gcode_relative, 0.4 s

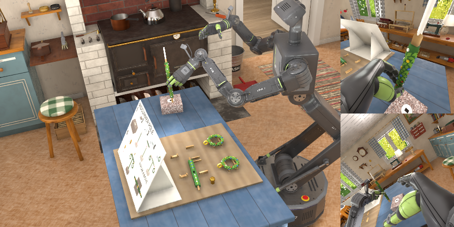R 443 -239 312, 23 95 -24, 97 -20 12, 96, tips 15 -12 123, 21 106 124, 4 106 125, -13 107 122, -28 104 102. L 680 68 185, 61 -23 -76, -45 -89 -9, 15, tips 15 -32 124, 24 -61 126, 6 -62 125, -10 -42 56, -22 -41 51. Base. Camera 524 1885 1199, 8 -83 -55, -100 -3 -9

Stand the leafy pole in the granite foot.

T2 G91 G1 X4.6 Y-41.4 Z-13.5 A-6.1 B-4.2 C4.5 S0.0
